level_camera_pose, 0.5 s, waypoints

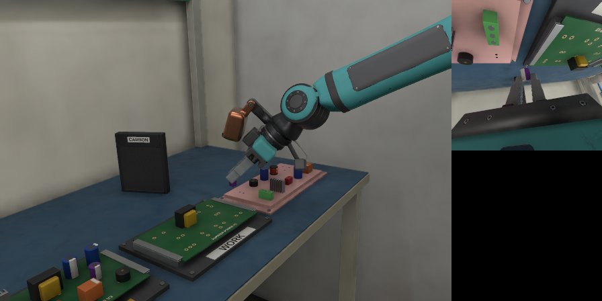R 5 311 858, -70 70 14, -20 0 -98, 17. Camera 391, -1 28 96, 100 4 0
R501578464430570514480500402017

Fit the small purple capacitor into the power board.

R496578453446569547434500425011
